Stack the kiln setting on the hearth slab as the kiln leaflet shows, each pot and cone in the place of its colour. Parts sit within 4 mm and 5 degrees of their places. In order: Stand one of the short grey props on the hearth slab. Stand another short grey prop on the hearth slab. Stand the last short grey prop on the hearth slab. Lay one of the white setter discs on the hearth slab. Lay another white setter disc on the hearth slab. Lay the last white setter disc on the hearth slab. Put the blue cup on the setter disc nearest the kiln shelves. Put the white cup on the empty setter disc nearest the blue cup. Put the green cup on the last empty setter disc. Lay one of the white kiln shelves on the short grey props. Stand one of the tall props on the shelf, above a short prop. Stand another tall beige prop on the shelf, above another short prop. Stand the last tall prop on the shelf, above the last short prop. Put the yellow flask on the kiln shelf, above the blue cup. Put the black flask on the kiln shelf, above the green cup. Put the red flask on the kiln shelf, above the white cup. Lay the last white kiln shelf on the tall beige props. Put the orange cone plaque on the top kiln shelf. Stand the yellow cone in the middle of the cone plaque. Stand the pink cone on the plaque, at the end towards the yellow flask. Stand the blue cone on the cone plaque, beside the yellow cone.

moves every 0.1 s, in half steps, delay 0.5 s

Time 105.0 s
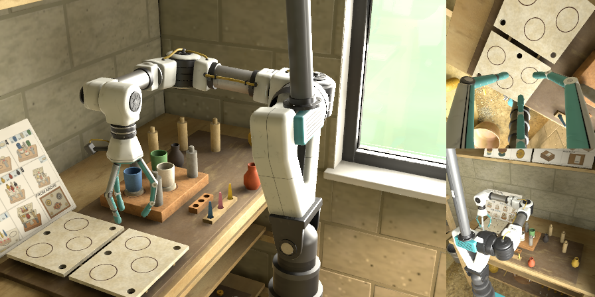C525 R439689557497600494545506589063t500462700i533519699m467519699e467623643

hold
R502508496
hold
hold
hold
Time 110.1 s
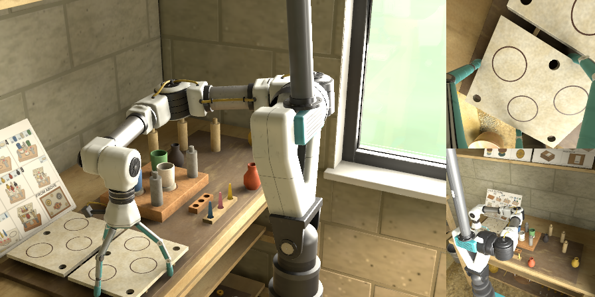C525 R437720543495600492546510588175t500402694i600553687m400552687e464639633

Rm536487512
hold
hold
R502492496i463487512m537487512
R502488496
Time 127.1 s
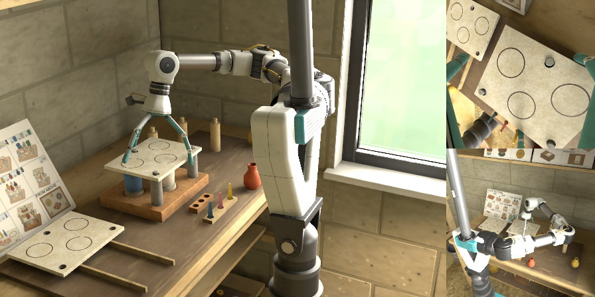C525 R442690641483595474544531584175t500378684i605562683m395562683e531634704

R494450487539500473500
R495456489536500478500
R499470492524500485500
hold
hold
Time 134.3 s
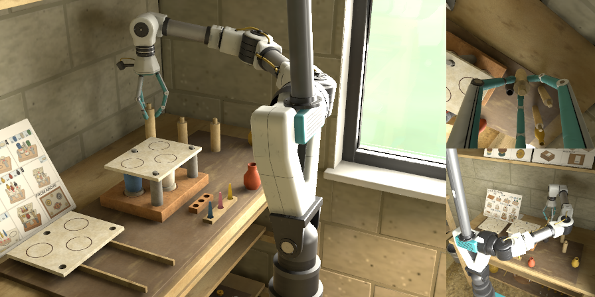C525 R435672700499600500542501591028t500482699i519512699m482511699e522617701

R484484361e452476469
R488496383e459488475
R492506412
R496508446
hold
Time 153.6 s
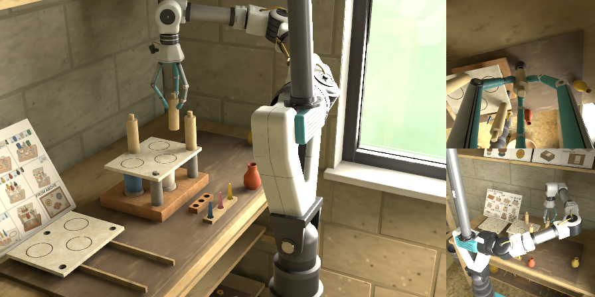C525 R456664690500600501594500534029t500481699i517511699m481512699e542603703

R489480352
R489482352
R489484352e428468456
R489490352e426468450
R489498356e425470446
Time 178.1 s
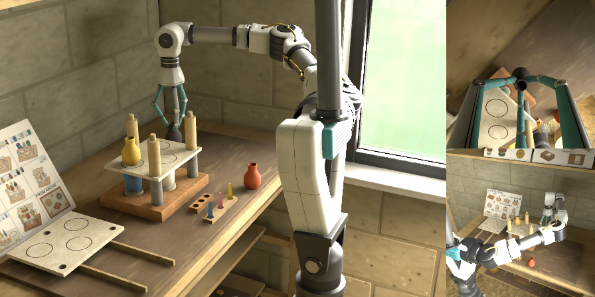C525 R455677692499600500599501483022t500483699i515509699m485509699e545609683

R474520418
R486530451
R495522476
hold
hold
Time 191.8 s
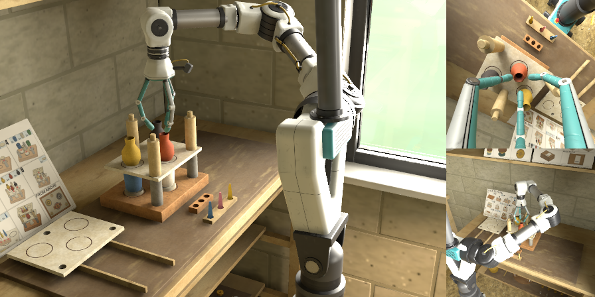C525 R452657639499600499458499409042t500473699i524513699m476513700e534592673

R411546398502502500500
R411552398502502500500
R412558400504502500500
R414562401
R416568405502502502500
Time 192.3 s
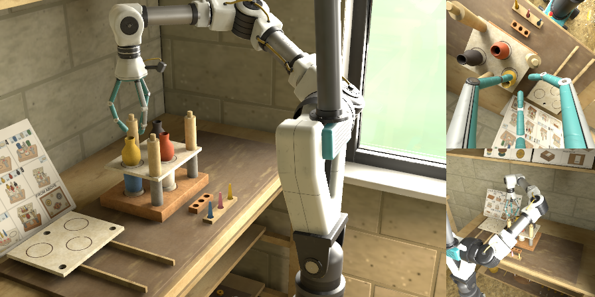C525 R434657620501600502457502410042t500473699i524513699m476513700e513589658

R421576409502502502500
R425586414502502502500
R430596420504502500500
R437606429
R446614438504502500500
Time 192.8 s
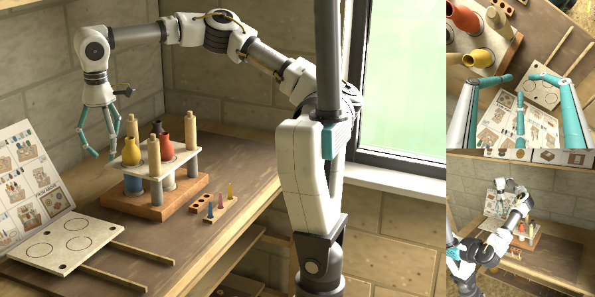C525 R416669601502600503456504410042t500473699i524513699m476513700e494595640

R460620450
R472620463502502502500
R483604478
R490582487
R497550492
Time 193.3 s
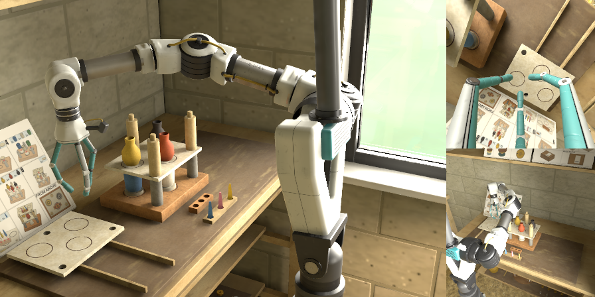C525 R403688586503600505455506411042t500473699i524513699m476513700e481609622

hold
hold
hold
hold
Rt500499500i501501500
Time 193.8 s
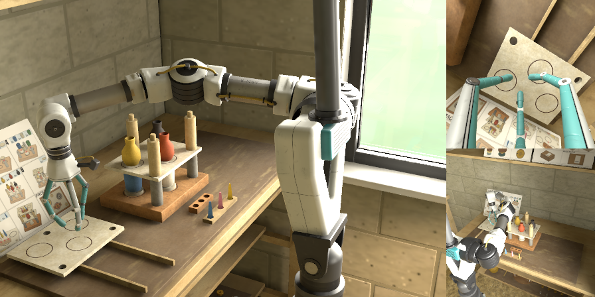C525 R398707581503600506454507412042t500473699i524513699m476513700e477621615

Rt500485502i513508502m488508501
Rt500453501i540524501m460524500
Rt500430494i562536493m434538491
Rt500437487i563536483m434538481
Rt500451482i545525481m456525481
hold
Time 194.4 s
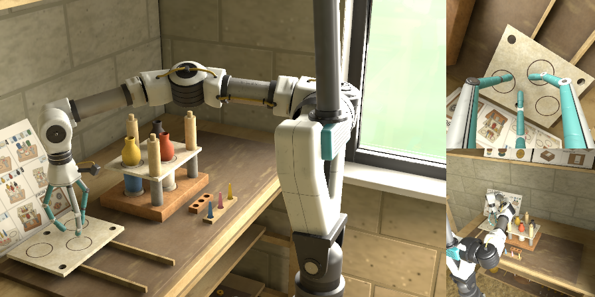C525 R399709581503600506454506412049t500469700i527516700m473515700e477621615

Ri508505495
hold
R502502500t500502501i498499501m501499501
R504516500t500504502i495497503m505497503
R506534501t500502501i498499501m502499501
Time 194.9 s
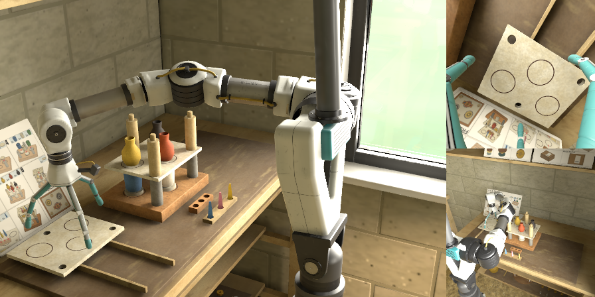C525 R399709581503600506454506412175t500378684i606561683m394561683e477621615

R506542501t500503501i497498501m504498502
R504542500t500499500i501501499m498501499
R504534498
R502528498i502501499
R502524498
R502522498
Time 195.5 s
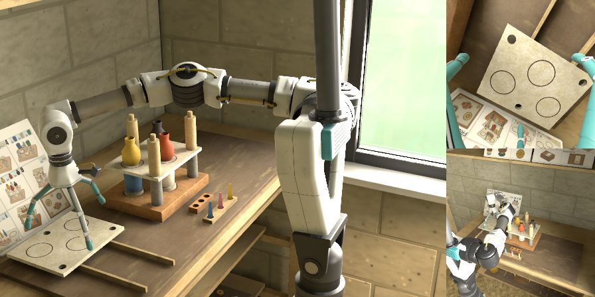C525 R399712582503600506454506412175t500379684i604560684m396560684e477623615

R502516498
hold
hold
hold
Rt500501500i498499501m502499501
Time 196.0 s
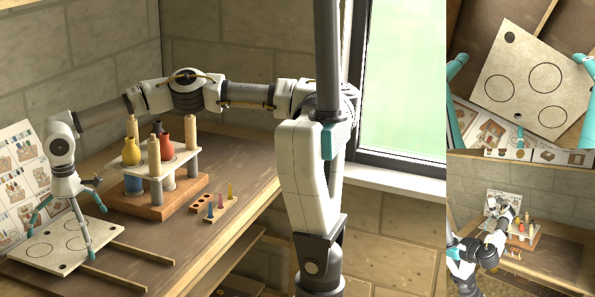C525 R399719582503600506454506412175t500378684i605561683m395560684e476627615

Rt500504501i496498502m504498502
R502498498t500504501
Rt500505502i501500499m503498502
Rt500505503m498501499
hold
Rt500505504
Rt500505504m499501499
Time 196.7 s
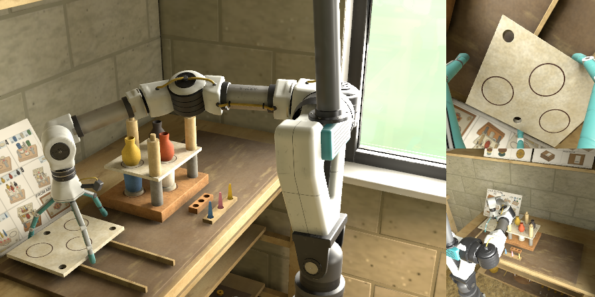C525 R399720582503600506454506412175t500381685i604560684m397559685e476628615

Rt500505504
Rt500506504
Rt500506504
Rt500506504
Rt500505503
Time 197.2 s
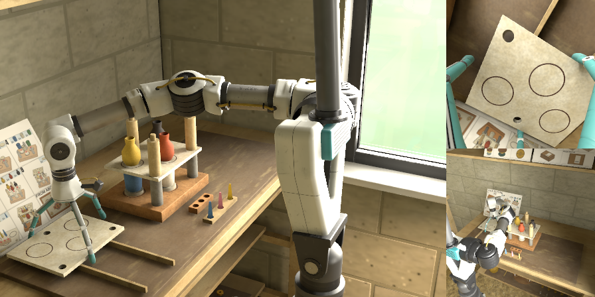C525 R399720582503600506454506412175t500388690i604560684m395560684e476628615

Rt500506503
Rt500506503
Rt500506502
Rt500506501
hold
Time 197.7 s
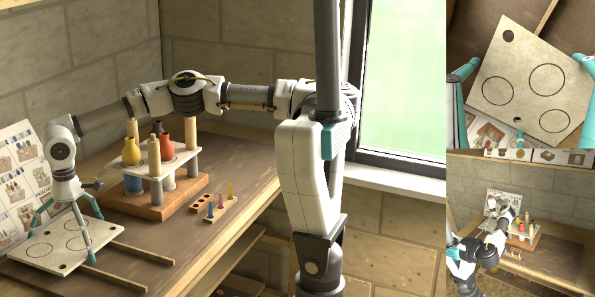C525 R399720582503600506454506412175t500398696i604560684m395561683e476628615

Rt500503501i498500501m501500500
R502500496500500500500t500514504i486492507m514492507
Rt500527506i472484512m527484512
Rt500536507i462478514m536479514
Ri464480513m534481513
Ri464482513m534483513
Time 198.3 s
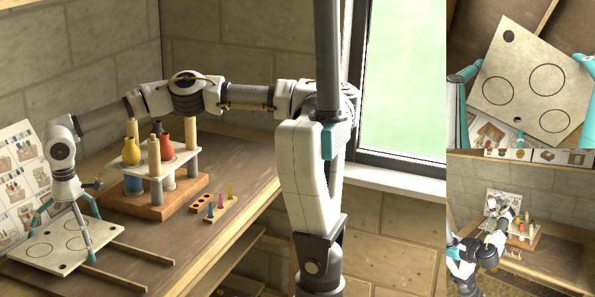C525 R399720582503600506454507412175t500404698i604560684m395561683e476628615

R499502494i464484512
R500500496m534485512
R502500500
R504498502
R504498504
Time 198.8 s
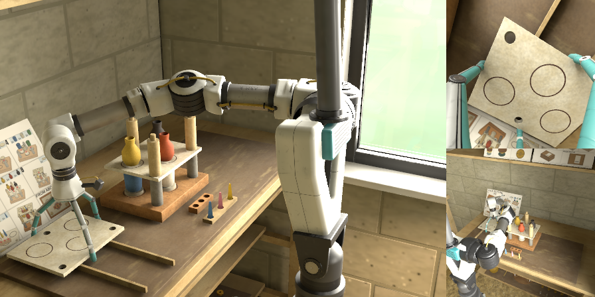C525 R400720582503600507454507412175t500410700i600555686m400555686e476628615

R505498505t500528505i463484513m536485513
R505498505
R505498505
Rt500523504i463485513m538485513
hold
Ri462486513m538485513
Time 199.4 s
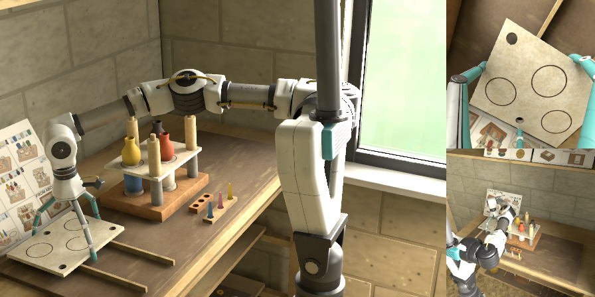C525 R400720583503600507454508412175t500415701i600555686m400556686e477627616

Rt500520503m537486512
hold
R502498500i461486512m537487512
R502494498
R502490498t500518503i460486513m538487513
R502486498
R502482498t500516503i460487513m539488513
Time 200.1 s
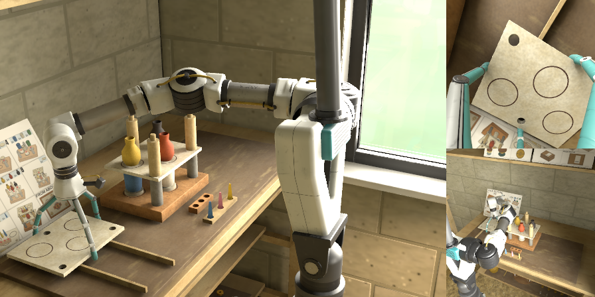C525 R400719584503600508454508412175t500419702i600557686m400557686e477626617

R502478498
R502474496
R502472496t500514502i459486513m540489512
R502474496t500513502
R500474498t500512502i458486513m540490512
Ri458487513m541490512
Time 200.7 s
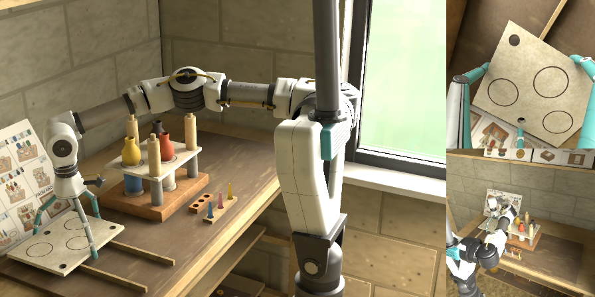C525 R401718584503600507454508412175t500421703i600558685m400557686e477626618

R502486498496500502500t500511502
hold
Rt500510502i457487513m542491512
hold
R502490496t500509502i456487513
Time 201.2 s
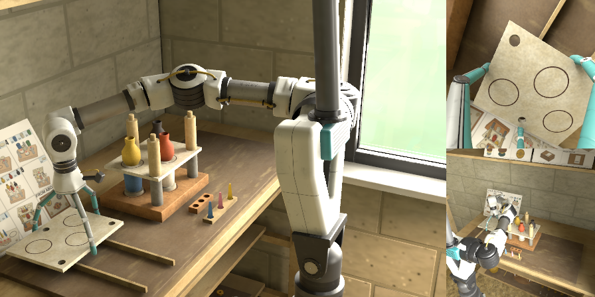C525 R400715584504600507454508412175t500421703i600558685m401558686e477624618

R502478496t500508502m542492512
R502462498m543492512
R504442500i455488513
R508426501t500508501
R512408503i454488513e510448513
R517396506t500507501m543491512e512442517
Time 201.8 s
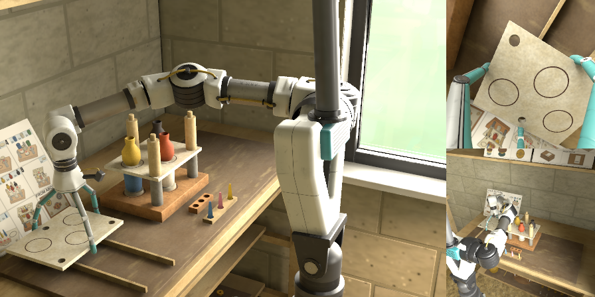C525 R400715584503600506454507412175t500420703i600558685m401558686e477623618

R523388511498500502500e517434524
R530386515
R534386518
R539388520498500502500
R543390521
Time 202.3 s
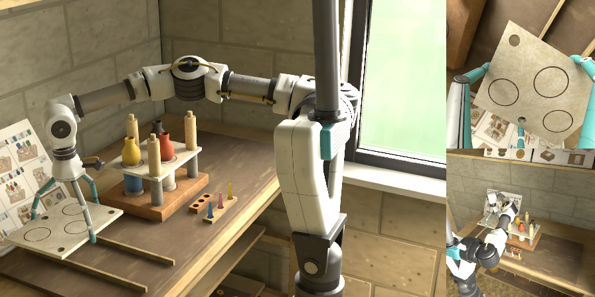C525 R401703585503600506454507412175t500420703i600558685m401558686e479615620

R545392523498500502500
R547394525
R545398525498502502500
R543406521
R536416518i453488513
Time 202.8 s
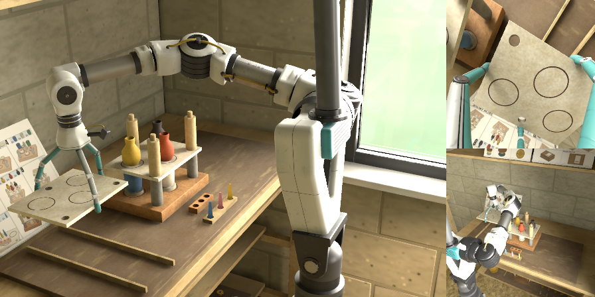C525 R407683589502600507454507412175t500420703i599558686m401558686e485601628

R532432514
R523446509498500502500
R517464506
R508478501t500506501
hold
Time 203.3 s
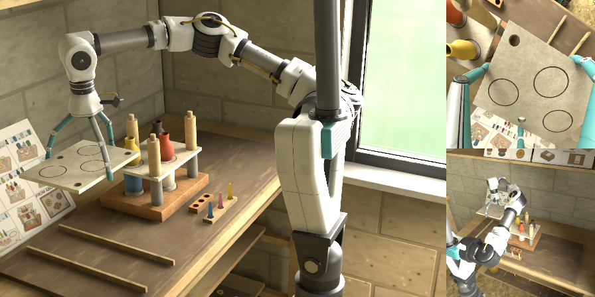C525 R415664594501600507453507412175t500420703i599558686m401558686e493591635

hold
hold
hold
Ri453487513
hold
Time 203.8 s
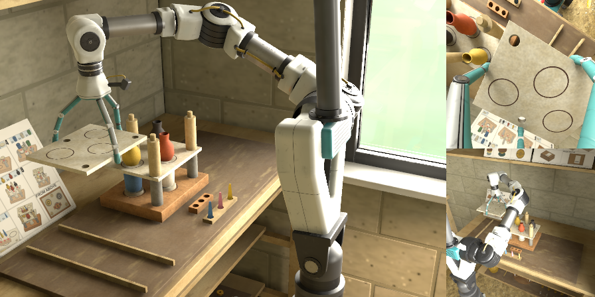C525 R419656596500600507453506412175t500420703i599558686m401558686e496587637

hold
R509484507
R514478520
R525476541
R535478558
R545484577
R553488590m544491512
R556492600e565500575
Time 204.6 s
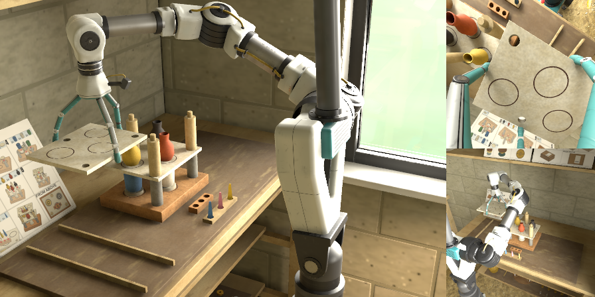C525 R419656597501600507453507412175t500420702i599558686m401558686e497587638

R558494604
R559494606t500506501
R559496606i452487513
R561498606
R561498606
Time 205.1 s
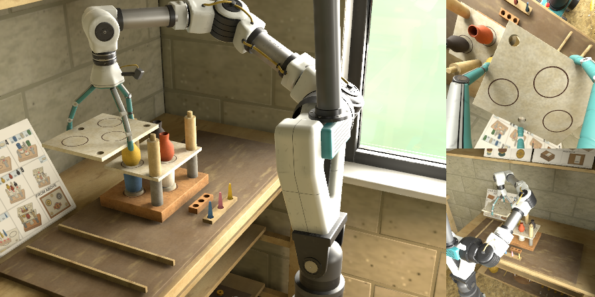C525 R427654613500600507453506412175t500419702i600558686m401558686e506586650

R558498604
R556496600
R551496591
R546496579e557514536
R537496562m544490513e547510527
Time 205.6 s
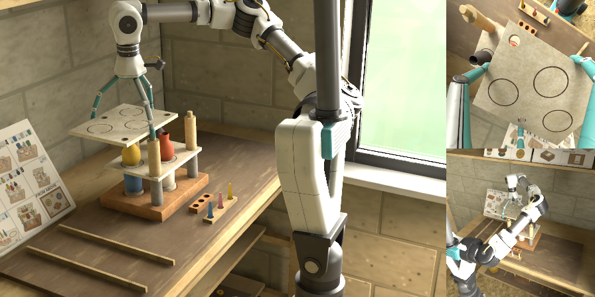C525 R439655634500600507453506412175t500419702i599558686m401557686e521588664

R529494545
R519492526i452487514
hold
R504492502m544491512
hold
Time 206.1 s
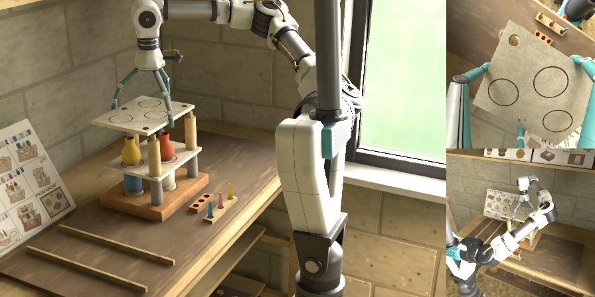C525 R448656653500600507453506412175t500419702i599558686m401557686e534590672

hold
hold
hold
hold
hold
R501490494
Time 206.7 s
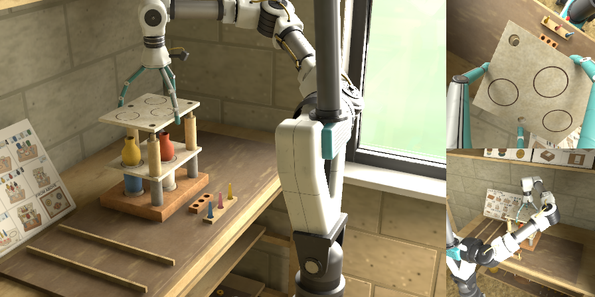C525 R451656657501600507453506412175t500419702i599558686m401557686e537591674

R501490494496500502500
Rt500506501
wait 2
R502504496
R502516496
R502524498
R502522498
R502520498
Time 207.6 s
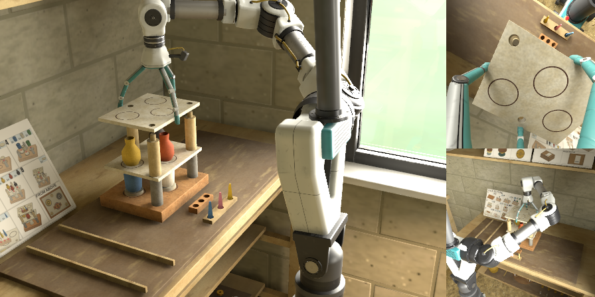C525 R451656657500600506453506412175t500419702i599558686m401557686e537591674

R502518496
R502518496
R502516496
hold
hold
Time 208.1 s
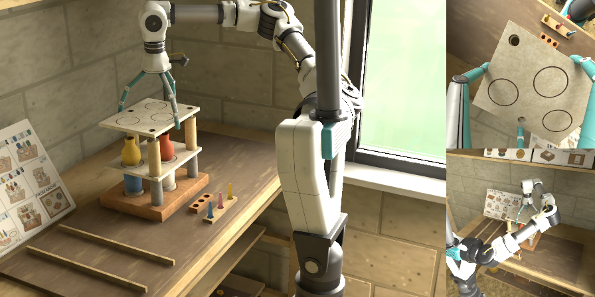C525 R450661657500600506453506412175t500419702i599558686m401557686e537593675

hold
R502502496500500500500t500504501i466487512m533492511
Rt500501500i488497505m511498504
Rt500499500i500501500m500501500
Ri501502499m499501499
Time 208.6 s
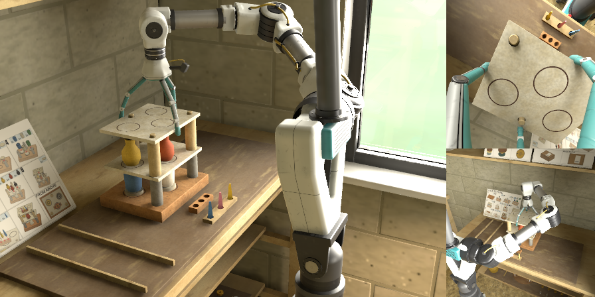C525 R450664657500600506453506412175t500419702i599558686m401557686e537595675

Rt500499500i501502499m499501499
Rt500498500i501502499m499501499
Rt500491500i504503499m496504499
Rt500478492i505503498m495504498
Rt500468484
R502496498t500474484
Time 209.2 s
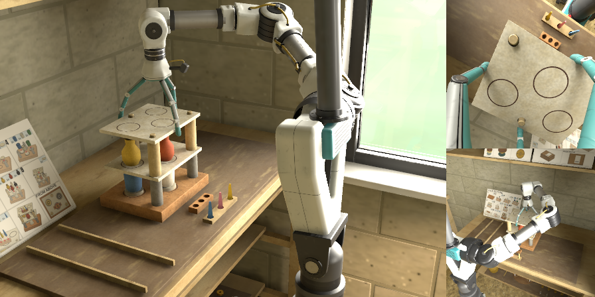C525 R451665657501600506453506412175t500417702i602559684m398558685e536595675

Rt500485491
Rt500495497
R502494498
R502474498498500500500
R502452498496500500500
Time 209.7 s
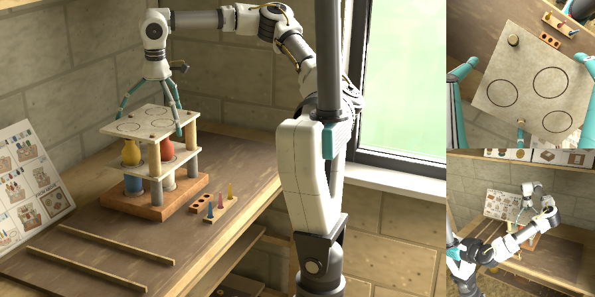C525 R451665657500600506453505412175t500383687i607562682m392562682e536595675

R500434498492500501500
R500432498490500501500
R500450498i500499500m501499500
R502470498494498501500i499498501m503499501
Ri498498501
